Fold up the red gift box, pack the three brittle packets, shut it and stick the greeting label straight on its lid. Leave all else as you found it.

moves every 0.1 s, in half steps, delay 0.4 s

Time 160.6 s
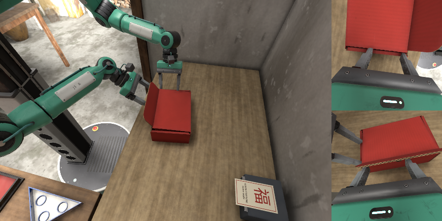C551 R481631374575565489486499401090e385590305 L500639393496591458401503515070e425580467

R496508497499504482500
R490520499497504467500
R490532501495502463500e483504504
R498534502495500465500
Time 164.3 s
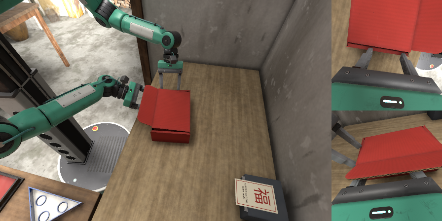C551 R486637372591541491490500400090e385590303 L501639394496591458401500510070e426580467

R521462495502500525500
R523462495502500525500
R521464497502500525500
R518468499503500523500
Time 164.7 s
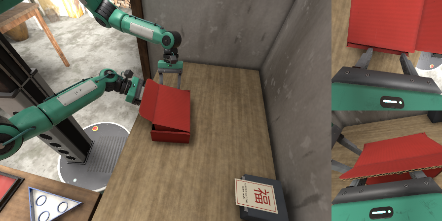C551 R490630371587548492490500400090e388589302 L501639394496591458401500510070e426580467

R510482499502500514500
R504492499
hold
R500500498500500500500
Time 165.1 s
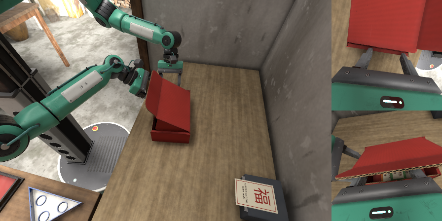C551 R494622371577563493490500400090e395588302 L501639394496591458401500510070e426580467

hold
R502498498
R508488499499500504500
R512480500501500508500
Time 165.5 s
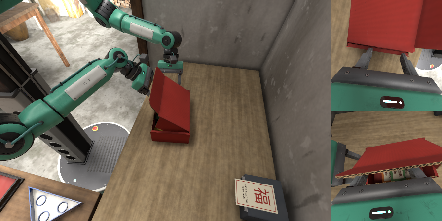C551 R495621371574567493490500400090e396588303 L501639394496591458401500510070e426580467

R495500495501500510500
R471532490501500510500
R466556483503500510500e478502483
R477564476502500512500e488498482
R504564472500500512500e504496488
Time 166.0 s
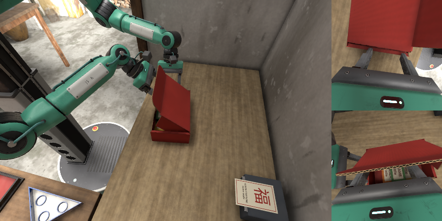C551 R496619371571570493490500400090e397588303 L501639394496591458401500510070e426580467

R526562472501500510500e517496496
R538560477501500508500e526494502
R543558482
R546554487
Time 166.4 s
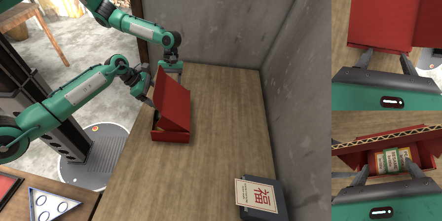C551 R491632366565576494490500400090e395588300 L501639394496591458401500510070e426580467

R546552492500500502500
R533546499
R516536498
R504520499
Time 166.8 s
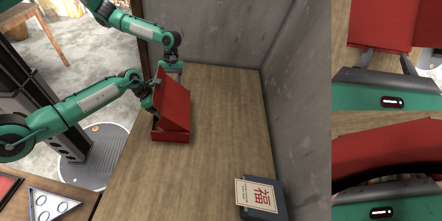C551 R501644362562578494490500400090e401586302 L501639394496591458401500510070e426580467

R500506498
hold
hold
R508506497502500500500
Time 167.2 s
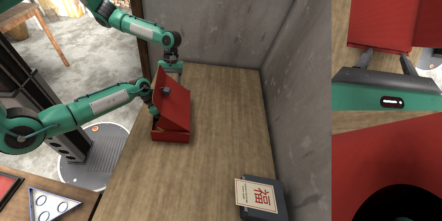C551 R505651362562579494490500400090e404586306 L501639394496591458401500510070e426580467

R517506496500500498500
R523506495
R521506495500500498500
R523506495501500496500
R517502496
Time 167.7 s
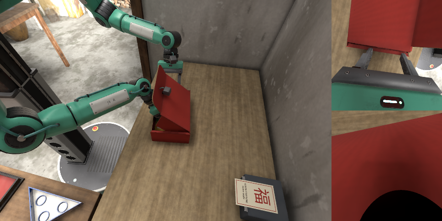C551 R507651362562578494490500401090e405586307 L501639394496591458401500510070e426580467

R492484499
R465462501e480504471
R441446506502500502500
R424440505501500506500
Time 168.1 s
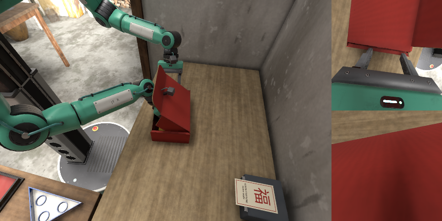C551 R511651361564577494490500400090e407585308 L501639394496591458401500510070e426580467

R424432507
R432426506
R441426506e471500478
R451434505
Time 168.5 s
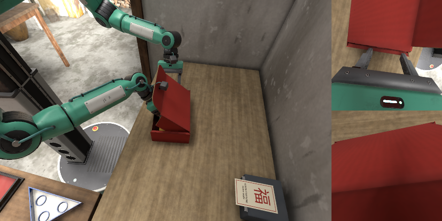C551 R500641362562578494490500400090e400587301 L501639394496591458401500510070e426580467

R471458502
R490486501
hold
hold
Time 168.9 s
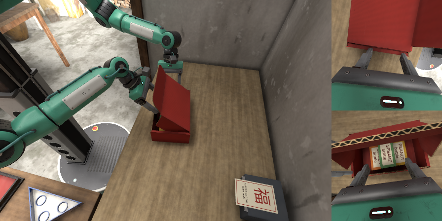C551 R487626364562578494490500400090e393587296 L501639394496591458401500510070e426580467

R483480506493472507460
R466458511484446514460
R458448510480434515462
R460450510480434515500e553464439
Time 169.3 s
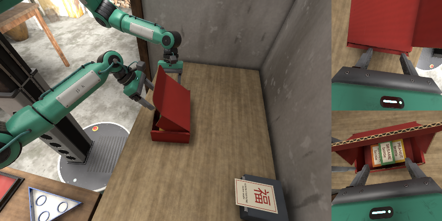C551 R485624364562578494490500400090e392587296 L501639394496591458401500510070e426580467

R468448512480434515500e564460449
R480444515482432514500
R493440519486430512500
R507438521488430510500
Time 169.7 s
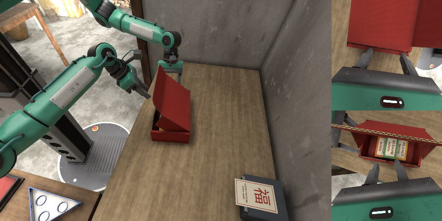C551 R477615366553584508534488407040e400581284 L501639394496591458401500510070e426580467

R517438525490430511500
R524442528493430509500
R542462543499430510500
R553490552504436511500
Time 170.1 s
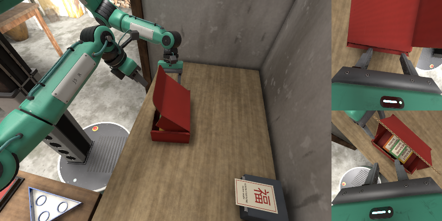C551 R475602370538590521575483436040e415572277 L501639394496591458401500510070e426580467

R545522539505458509500
R523546522503480505500
R486552510
R457548504
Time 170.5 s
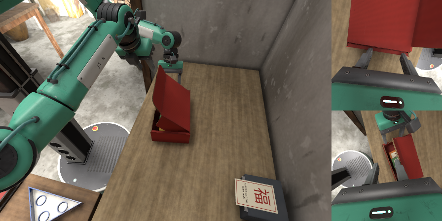C551 R483595379517593534598489482040e432562280 L501639394496591458401500510070e426580467

R447548502
R447556502
R451562505
R457564504
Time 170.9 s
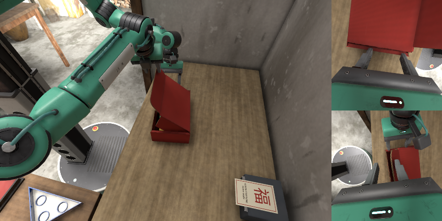C551 R482604382512592536599491490040e431564282 L501639394496591458401500510070e425580467

R465570503
R471574502
R480574501
R486576500
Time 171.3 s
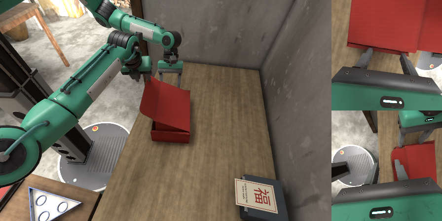C551 R472617383512592536599491490040e423570281 L501639394496591458401500510070e426580467

R498576500
R510574499
R527560498
R537546495
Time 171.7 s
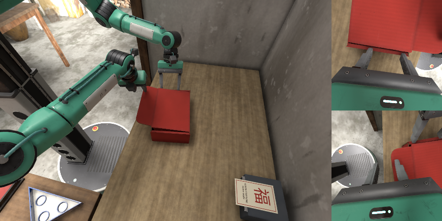C551 R467634384512592536599491490040e417574283 L501639394496591458401500510070e426580467

R527524496500500500500
R512510498
hold
hold
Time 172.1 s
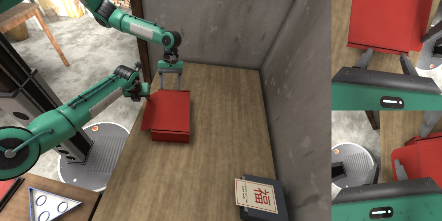C551 R471646383512592537599491490039e417576287 L501639394496591458401500510070e426580467

hold
R492518501500500502500
R482530501499500504500
R480542501
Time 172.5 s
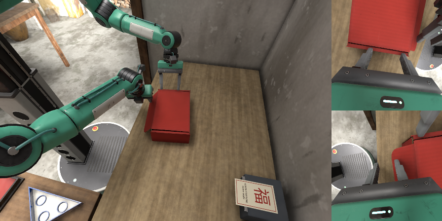C551 R472647383512592537599491490039e417576287 L501639394496591458401500510070e426580467

R492540501500500502500
R504520499499500494500
R518494499498500484500
R527474498499500480500
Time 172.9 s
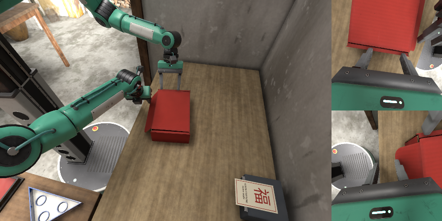C551 R470651384512592537599491490040e415577288 L501639394496591458401500510070e426580467

R531464498499500480500
R529456498500500484500
R523450497500500488500
R518444499499500490500
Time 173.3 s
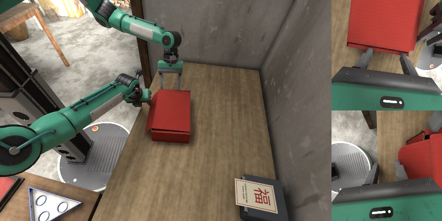C551 R472652383520591536598483490039e414578288 L501639394496591458401500510070e426580467

R516446498499500490500
R512464500
hold
hold
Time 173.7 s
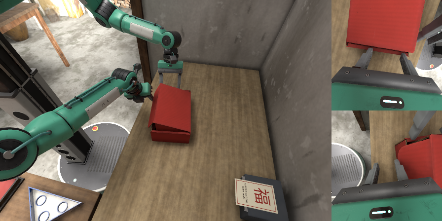C551 R476643383528589535596473491039e414576285 L501639394496591458401500510070e426580467

hold
R516500498499500494500
R529504498500500488500
R537504497500500486500
R539504498499500490500
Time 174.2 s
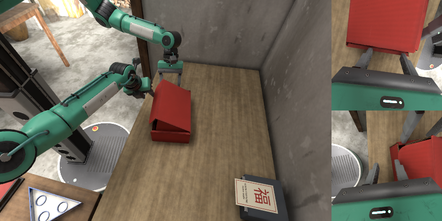C551 R477638383530589535595471491040e414576285 L501639394496591458401500510070e426580467

R529510498499500492500
R512518500499500494500
R502524500499500494500
R502524498
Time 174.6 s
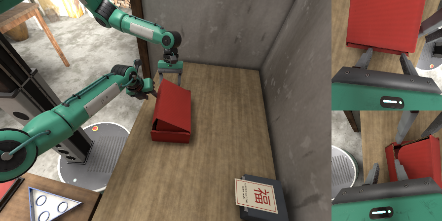C551 R483640382537586534593464491040e415576286 L501639394496591458401500510070e426580467

R502516498500500498500
hold
hold
hold
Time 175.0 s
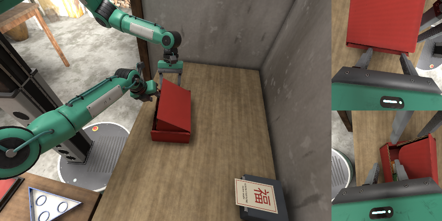C551 R485644382541585534591460491040e414577287 L501639394496591458401500510070e426580467

R496502499
R492504499 L498514502504500499470
R494504499 L499492506
L507464509502498498500
L521440509
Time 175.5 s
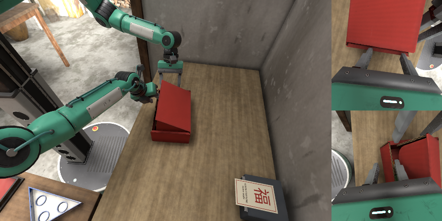C551 R485645382541584534591459491040e414578288 L501639394496591458401500510070e426580467

L527432506
L531438494
L529452478
L519476454
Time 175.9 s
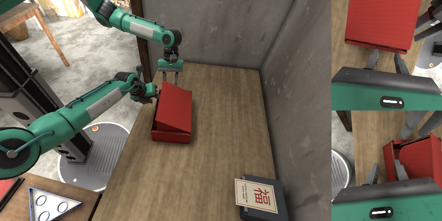C551 R485646382542584534591459491040e413578287 L502635395496591459400500510040e427579469

L507502440
L496530459
R496496501500500498500 L490546484
R490478501499500492500 L488540500
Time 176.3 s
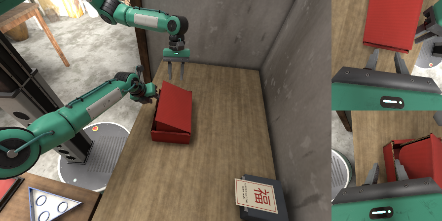C551 R485646382541585534591459491040e413578287 L509623392497591459400501509040e434576465

R481456503498500486500 L488536500
R459454504 L492528501
R441464504 L492526501
R448474484500500498500 L494522501
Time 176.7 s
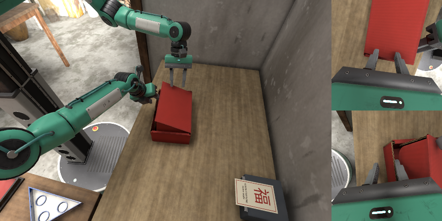C551 R484646382542584534591459491040e412578287 L509629385496591459400500510040e434577461

R466476469 L496524499e494504487
R485486476 L498528500
R495496491 L498528500
R498500500 L498518502
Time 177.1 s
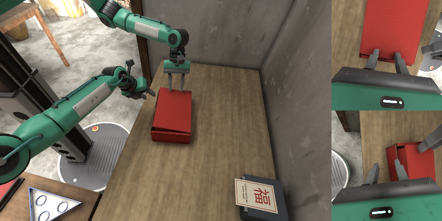C551 R475637382547582533588453491040e405579282 L507635385496591459400500510040e432578460

hold
hold
L498514502
R502494498500500500540 L498510502501500504485
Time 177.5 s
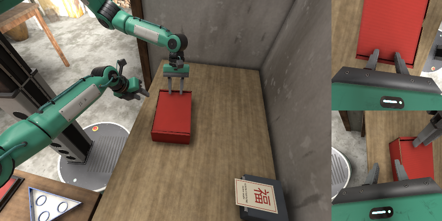C551 R472635378547582533588453491040e403578279 L507638385497591459400501509040e431579459

R506474487500500502540 L498486500503496505500
R515454470499500504540 L499460496503490505500
R532458436499502506500 L499452490503468508500
R544474403499502510500 L497466492506446513500
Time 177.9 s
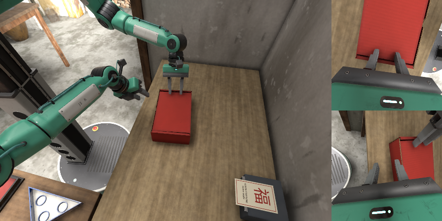C551 R472635378547582533588453491044e403578279 L507638385498591459400502510039e431579459

R551482388498502512500 L498478488508438513500
R555484385498504512460 L500480486508434513500
R559488387497506508460 L502482488508434513500
R563492390493508503460 L502484488506434513500
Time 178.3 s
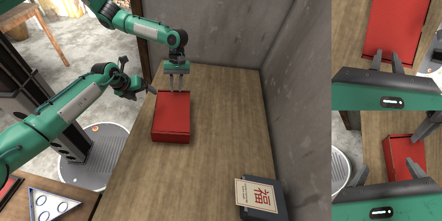C551 R477627368544584532589456490095e407570269 L507632384499592461400496493025e430580458

R569494389487510490467e507462465 L500482488506434515500
R573498389483514477500e496478475 L500482488508434515500
R577500390480516469500e490492486 L502480488508434513500
R578500392478518469500 L500482486508436513500
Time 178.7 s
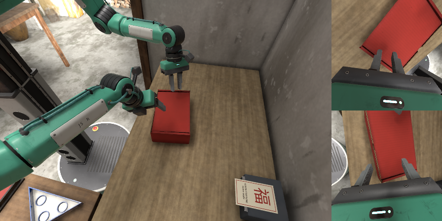C551 R490625344539587529592462488055e410559256 L508628381507595468416489447025e426582450

R578502392478518469500 L500482488508434513500
R578502394478516469500 L501484490506440513500
R576502394478516469500 L501488494505462509500
R576500396478518471500 L500494498502486502500
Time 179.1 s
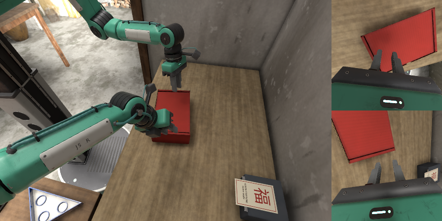C551 R506624320556582514583446485030e408555252 L508625378510597478453485413025e425583440

R566500411482516473500
R553500431485512478500
R528500460490506486500 L497498504
hold
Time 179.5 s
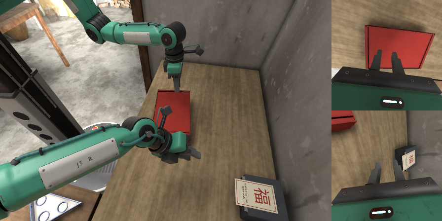C551 R523625296573568494567427485030e407558254 L509622376509599485487487402025e425582432

hold
hold
hold
hold
